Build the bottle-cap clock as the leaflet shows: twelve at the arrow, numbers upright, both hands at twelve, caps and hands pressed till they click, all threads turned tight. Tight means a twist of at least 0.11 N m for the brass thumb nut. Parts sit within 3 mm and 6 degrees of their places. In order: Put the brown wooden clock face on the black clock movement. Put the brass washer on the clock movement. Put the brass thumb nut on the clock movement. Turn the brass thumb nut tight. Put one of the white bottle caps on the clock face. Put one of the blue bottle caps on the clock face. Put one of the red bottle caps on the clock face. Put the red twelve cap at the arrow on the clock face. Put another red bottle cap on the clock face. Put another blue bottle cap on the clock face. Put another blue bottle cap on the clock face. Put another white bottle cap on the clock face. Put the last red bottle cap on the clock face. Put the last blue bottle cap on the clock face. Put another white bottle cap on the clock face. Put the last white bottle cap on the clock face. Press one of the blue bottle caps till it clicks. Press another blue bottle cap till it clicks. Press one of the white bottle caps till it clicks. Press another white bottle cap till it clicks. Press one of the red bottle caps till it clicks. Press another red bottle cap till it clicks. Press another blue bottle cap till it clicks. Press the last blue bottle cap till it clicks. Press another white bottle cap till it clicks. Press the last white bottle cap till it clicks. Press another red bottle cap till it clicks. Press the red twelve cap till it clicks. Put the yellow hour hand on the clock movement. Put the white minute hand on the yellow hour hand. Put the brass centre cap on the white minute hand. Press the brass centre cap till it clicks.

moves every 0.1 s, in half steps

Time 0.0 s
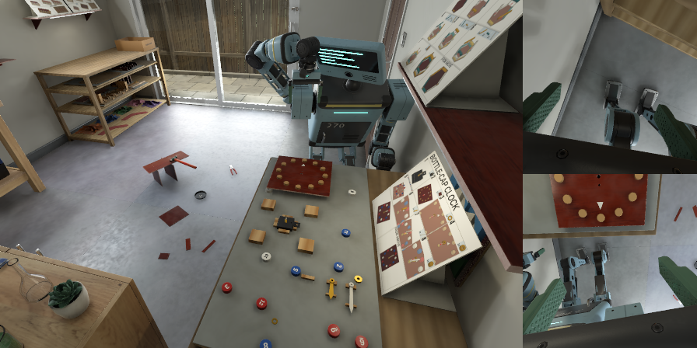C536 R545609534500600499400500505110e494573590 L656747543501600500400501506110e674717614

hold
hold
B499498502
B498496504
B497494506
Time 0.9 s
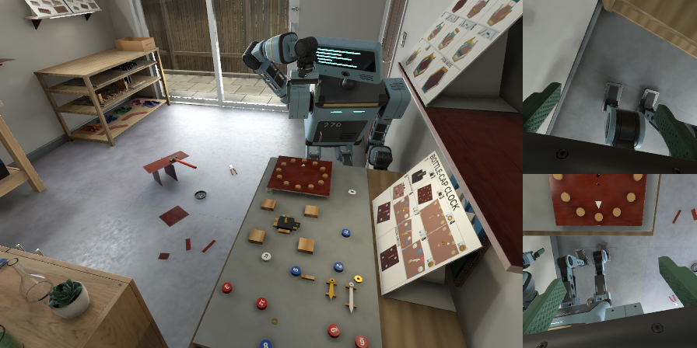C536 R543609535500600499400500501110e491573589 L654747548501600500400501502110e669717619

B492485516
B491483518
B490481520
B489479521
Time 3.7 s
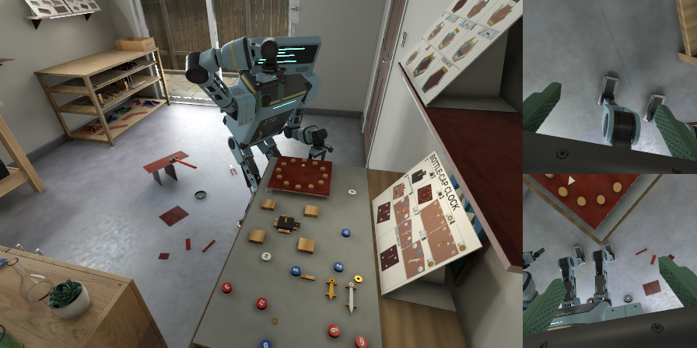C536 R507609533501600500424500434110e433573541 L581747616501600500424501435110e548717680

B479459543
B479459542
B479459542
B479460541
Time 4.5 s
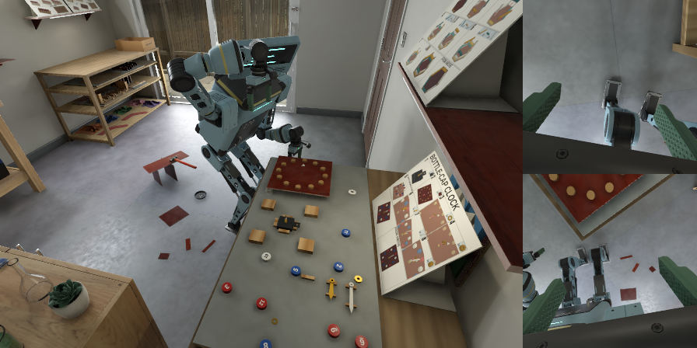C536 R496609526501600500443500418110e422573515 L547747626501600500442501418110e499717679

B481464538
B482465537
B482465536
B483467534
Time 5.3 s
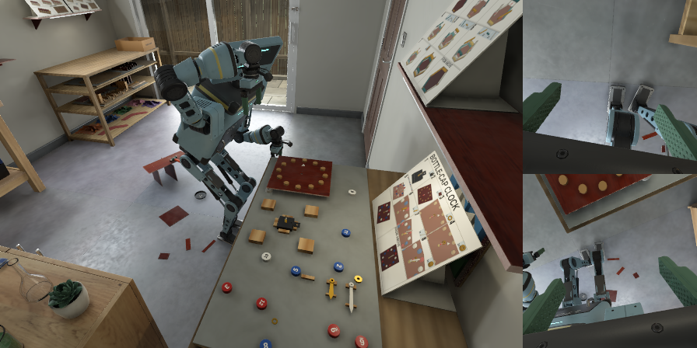C536 R488609519501600500461500408110e418573493 L518747627501600501460501408110e460717669

B486474527
B487475526
B488477524
B488479523
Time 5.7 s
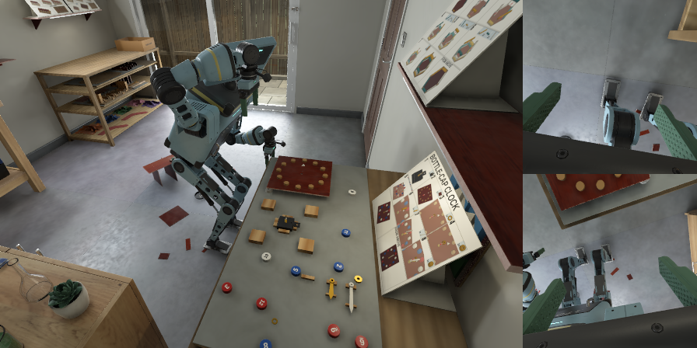C536 R486609516501600500468500405110e418573484 L508747626501600501467501406110e446717663

B489480520
B490482519
B492484517
B492486515
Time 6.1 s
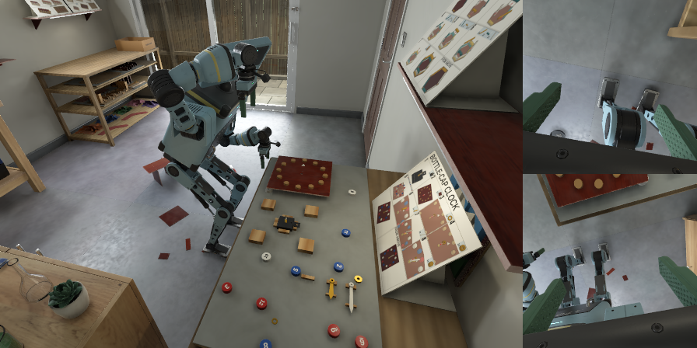C536 R485609513501600500474500404110e419573478 L500747624501600501472501404110e436717658

B493487513
B494489511
B495491509
B496493507
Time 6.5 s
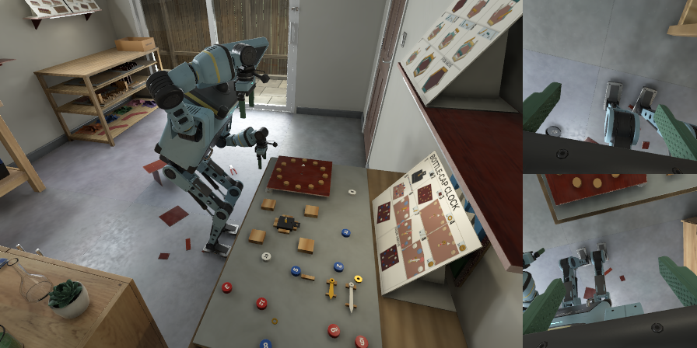C536 R484609512501600500477500403110e419573474 L496747623501600501476501403110e429717654

B497495505
B498497504
hold
hold
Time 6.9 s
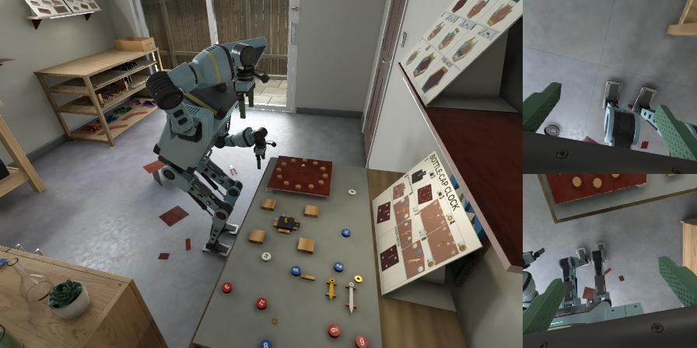C536 R483609512501600500478500403110e419573472 L494747623501600501476501403110e427717653

hold
Le508500515
Le522502543
Le536500563
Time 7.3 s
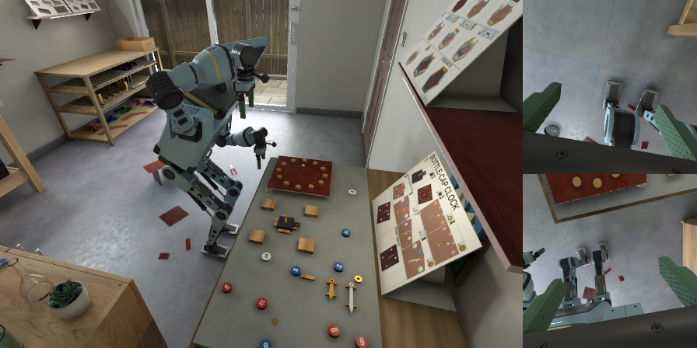C536 R483609512501600500478500403110e419573472 L494747623501600501476501403110e430718657

Le541498568
L500500500e544494564
Le544490560
Le549486559
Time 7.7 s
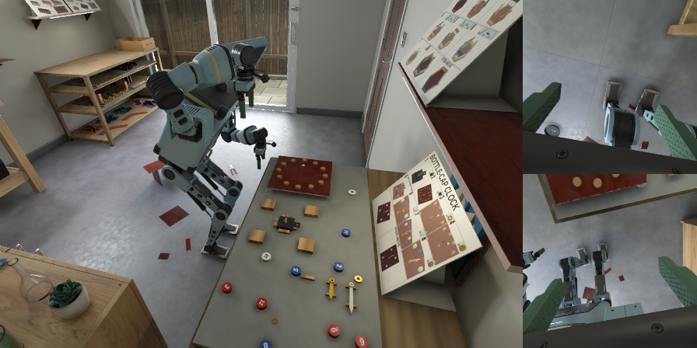C536 R483609512501600500478500403110e419573472 L494747623501600501477501403110e439716671

Le551484557
Le553482556
L498500500e554478552
Le556476548
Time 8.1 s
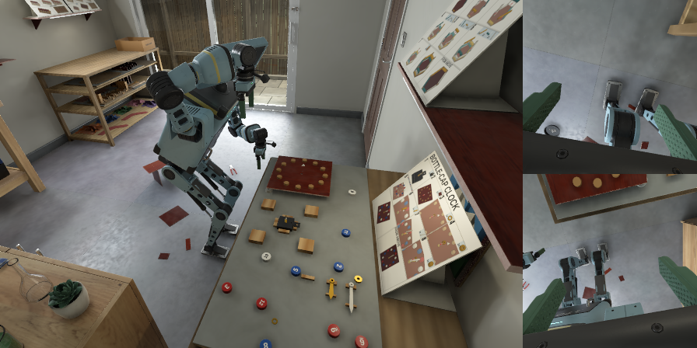C536 R483609512501600500478500403110e419573472 L494747623501600501477501403110e451712683

Le557472544
Le557470540
Le558468536
Le556466532
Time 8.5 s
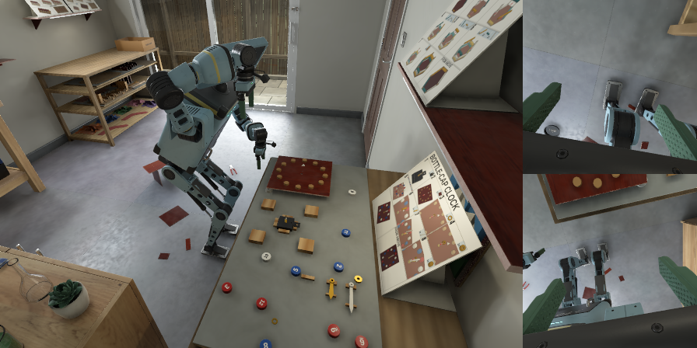C536 R483609512501600500478500403110e419573472 L494747623501600501477501403110e463706692

L500500502e557464528
Le555464524
Le554464519
Le552464515
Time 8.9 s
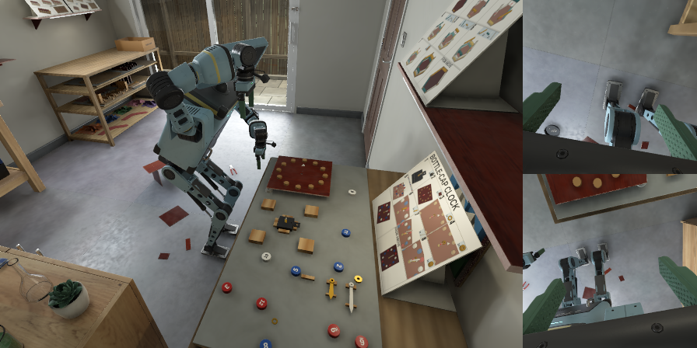C536 R483609512501600500478500403110e419573472 L495747623501600501477501403110e475698697

L500500500e551462511
Le549462509
Le548462504
Le546462502
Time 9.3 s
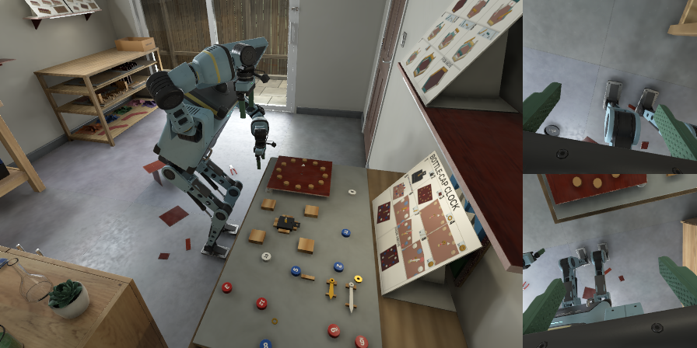C536 R483609512501600500478500403110e419573472 L494747623501600500477501403110e486690699

Le544462500
L500500502e545460498
L500500502502502502500e543462496
L500500500e541464491
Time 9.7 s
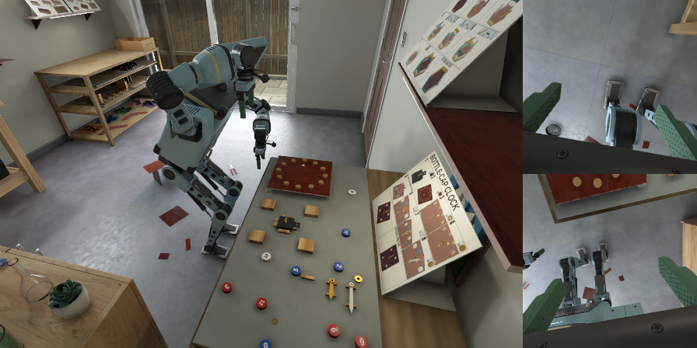C536 R483609512501600500478500403110e419573472 L495747623501600501476501403110e496682699

L500500498500500500500e540464491
L500500500e540462489
Le540460487
L500498500e536462485
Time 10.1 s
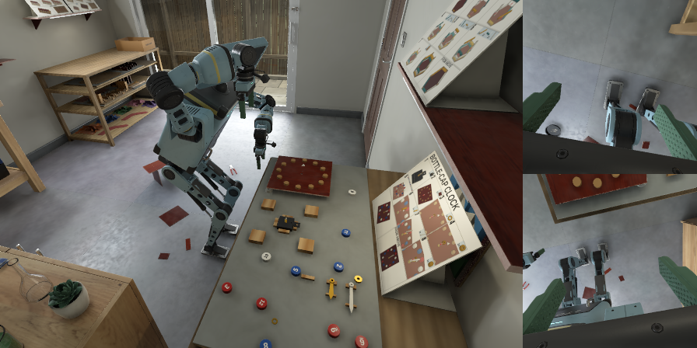C536 R483609512501600500478500403110e419573472 L494747623501600501476501403110e504674697

L504482501e525466491
L510460499e516470500
L516430498e513464506
L523406495e517454506
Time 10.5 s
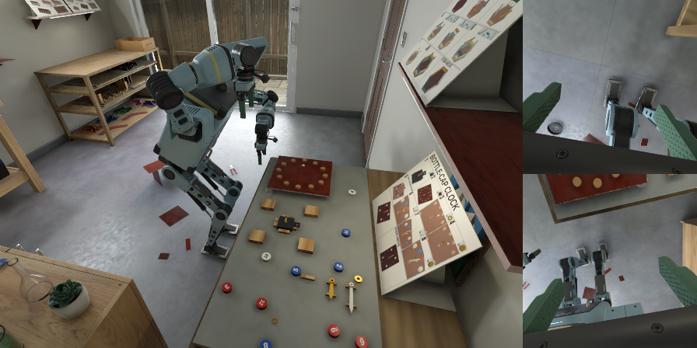C536 R483609512501600500478500403110e419573472 L497736623501600500476501403110e509666696

L527394494e518448504
L527390494e518446502
L527388494e518440498
L527388494
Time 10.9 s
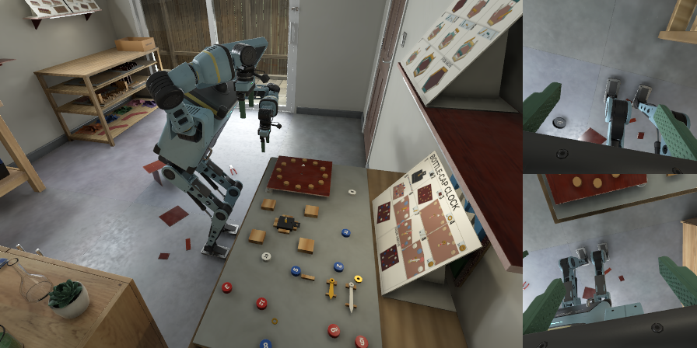C536 R483609512501600500478500403110e419573472 L503712621501600500476500403110e512654697

L527388494502500500500
L527390496
L529388494
L529388494e511438491
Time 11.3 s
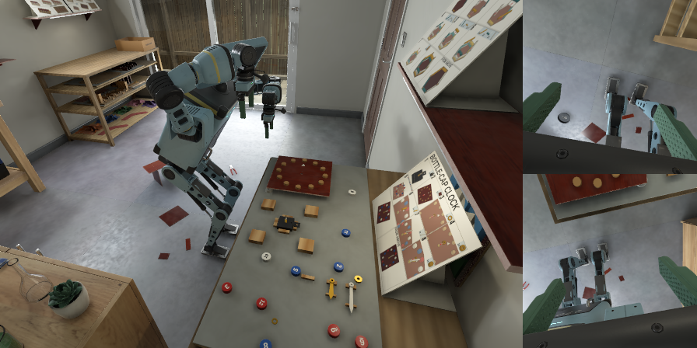C536 R483609512501600500478500403110e419573472 L509687620501600501476501403110e515642696

L529388492e510434487
L532390490
L539392483
Re502500500 L545398478e510434471
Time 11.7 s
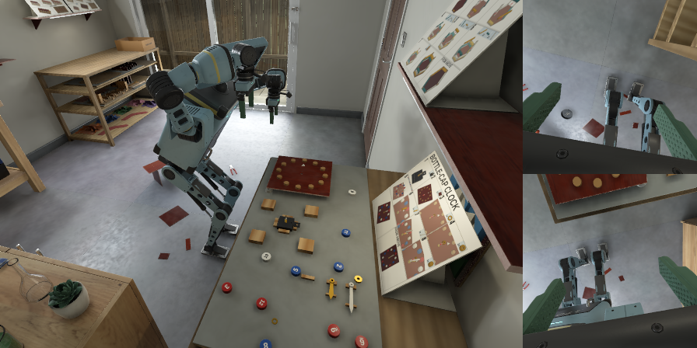C536 R483609512501600500478500403110e419573472 L516663617501600500476501403110e518629692

L550406472e504420466
L553414469e503426466
L542434473e504452468
L529456482e501466478
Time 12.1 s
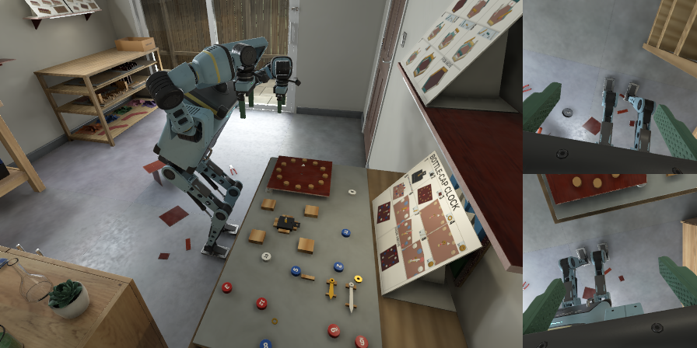C536 R483609512501600500478500403110e419573472 L525646611500600501476501403110e518614685

L517480490498498500500e497480492
hold
L500500500500500500500
hold
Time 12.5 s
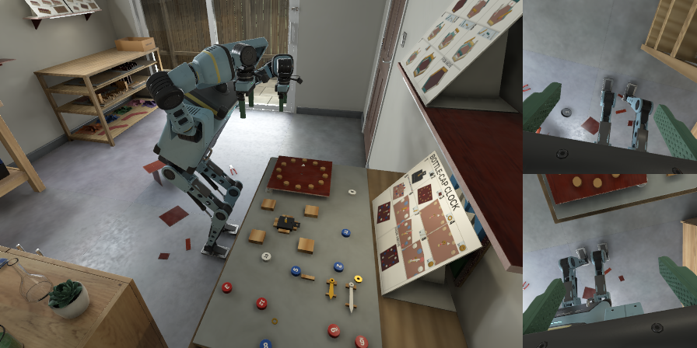C536 R483609512501600500478500403110e419573472 L527644611500600500477500403110e518611684

L500500500
hold
R498500498
R497498492502502498500
R496496487505504495500e483506492
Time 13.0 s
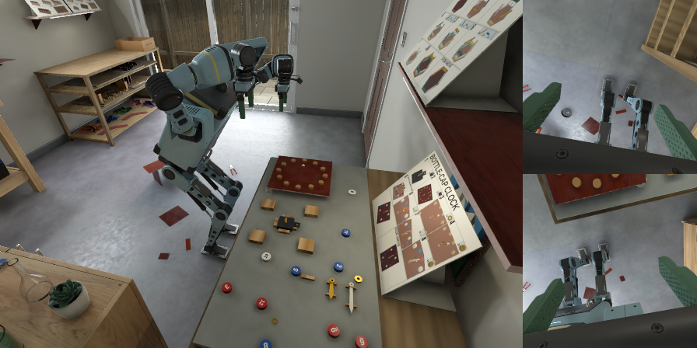C536 R483609511502600501477502403110e418574472 L527645611500600500477500403110e518611684

R494496483507506493500e475508491
R490494483507506493500e474512486
R489494478509506493500e472516484
R489496474511506491500e468520482
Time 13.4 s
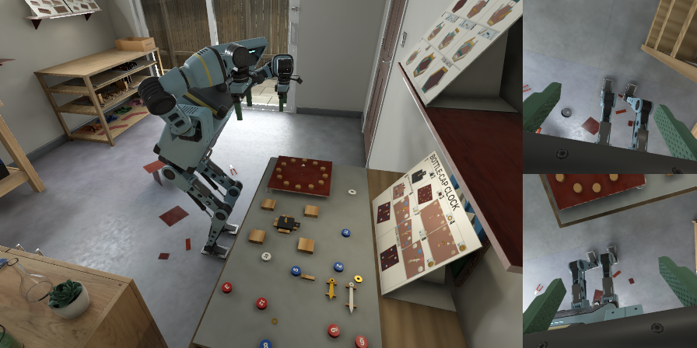C536 R481608506507599507472509404110e412576469 L527645611500600500477500403110e518611684

R488496472511506489500e464526479
R488496472513506490500e462530479
R486498470516506488500e461534477
R486500470518506486500e459540474
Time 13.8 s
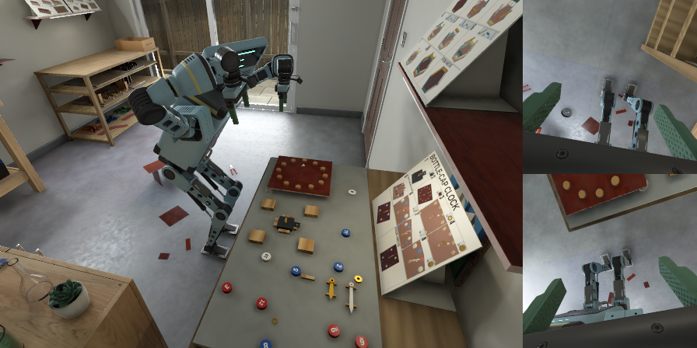C536 R478607500517597518469522407110e404583464 L527644611500600500477500403110e518611684

R486502472518506486500e461546473
R485504474520504487500e466552471
R489504476522502485500e467558471
R491508479524502483500e471564472
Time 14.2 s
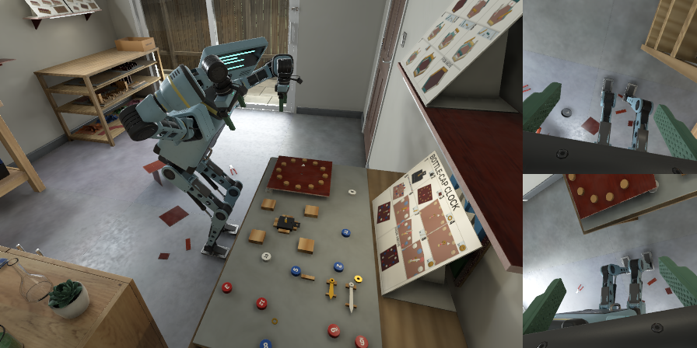C536 R476608494528590532471540413110e396594458 L527645611500600500477500403110e518611684

R492510481524500485500e478568471
R498510488524496485500e488570470
R501514492524494485500e498574471
R506516497524494485500e501576474
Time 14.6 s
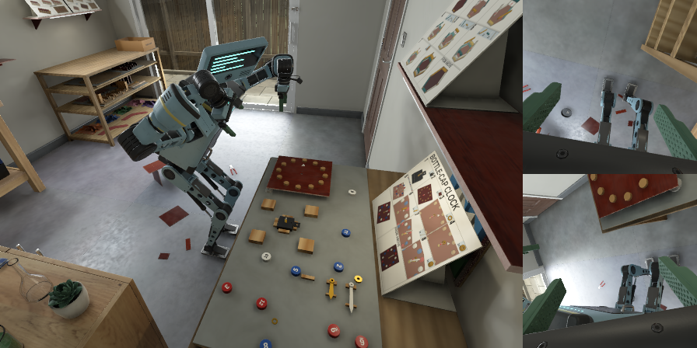C536 R475610492537579549479559422110e393610451 L527645611500600500477500403110e518611684

R510518501524494489500e511570477
R514520504521492493500e521566479
R519524507519492494500e533564480
R523526511516492498500e541558481
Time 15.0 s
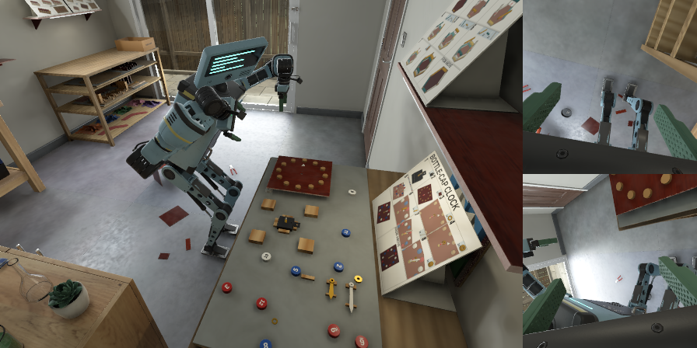C536 R478615493538567563487572432110e398625446 L527645611500600500477500403110e518611684

R524530513514492504500
R528532516509492507500e552544489
R530534520505492511500e560538490 Le498496500
R531534524500492512500e560528492
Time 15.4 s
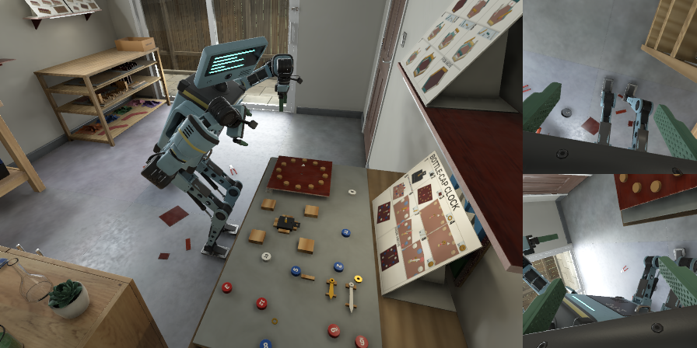C536 R484622496530565569486575435110e408634444 L527645611500600500477500403110e518611684

R532534531498490512500e567518497
R534532535494490513500e567506499
R531530536492492513500e564496503
R529528540489490511500e564494504
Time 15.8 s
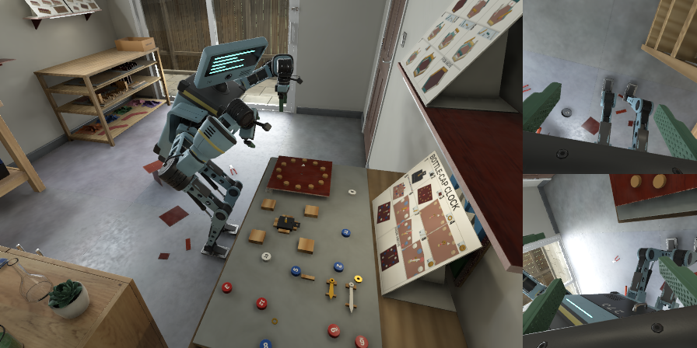C536 R491629504519571568484571431110e422637444 L527645611500600500477500403110e518611684

R527526540487490510500e560490506
R523524539482492512500e561478510
R521522537480494512500e557472512
R520520535479494509500e553466513
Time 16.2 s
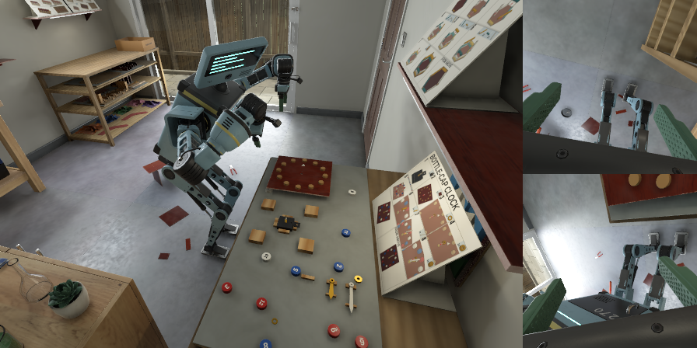C536 R497634513508580559483559421110e436633446 L527645611500600500477500403110e518610684

R518520531477494507500e548464517 Le500502500
R516518528477496507500e544462518
R515518524475498507500e542460520
R513516520473498504500e536454521
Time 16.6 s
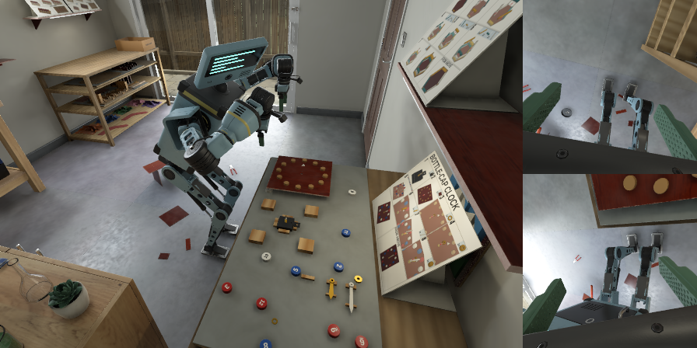C536 R500638518502590543483543411110e446624450 L527644611500600500477500403110e518611684

R512514514473498504500e530454520
R509512509475500503500e522456519
R509510505475502503500e521458521
R508508501475502503500e519462521
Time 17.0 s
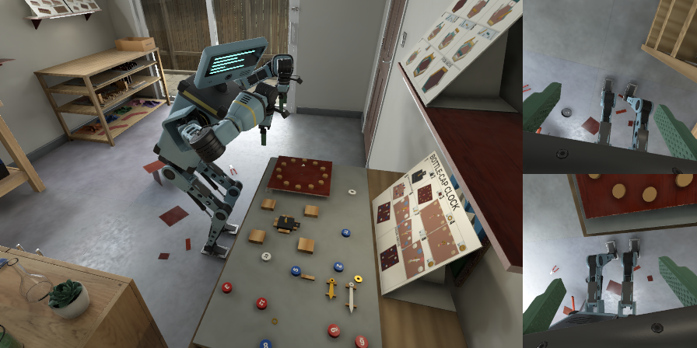C536 R502641520499597525481525405110e452615454 L527645611500600500477500403110e518611684

R508506499478502501500e513460520
R506506497480504499500e508464517
R507504495482504500500e508468517
R505502493482504500500
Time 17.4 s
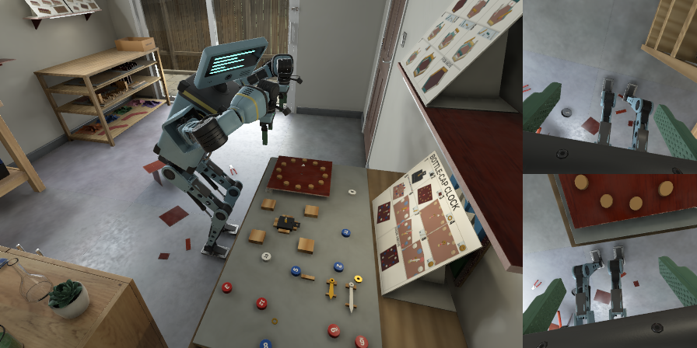C536 R504642519499599510479510403110e454607458 L527645611500600500477500403110e518611684

R505500495484502500500e506474515
R505500495488502500500
R503500494490502499500e499482508
R501502496494502499500
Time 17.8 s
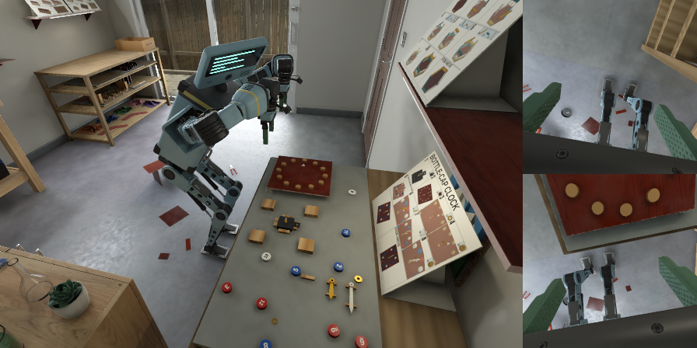C536 R505642518500600501477501403110e455602461 L527645611500600500477500403110e518611684

R500500498496502499500
hold
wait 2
B500499500
B501497500
